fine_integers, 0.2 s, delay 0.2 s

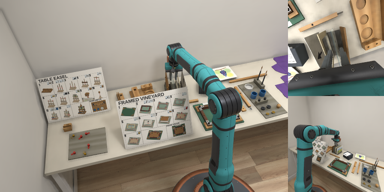R 721 80 930, 1 2 -100, 15 99 2, 24. Base. Camera -475 451 2008, 70 -10 -70, -20 -98 -6
72098,7994,92984,2298,31244,302,2365,0,0,0

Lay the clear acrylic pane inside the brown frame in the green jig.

72101,8066,90953,2299,31268,23,2365,1,-4,-3
